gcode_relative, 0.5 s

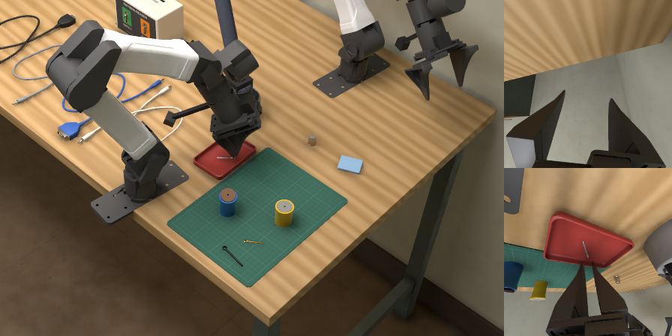R 109 -102 34, 34 35 -87, -73 68 -1, 14. L 303 303 122, 70 -7 -71, 31 93 21, 75. Camera 1034 -907 1256, -51 47 -72, 65 76 5

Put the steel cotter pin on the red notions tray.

T1 G91 G1 X-16.2 Y-4.4 Z81.6 A3.0 B0.5 C1.4 S14.4
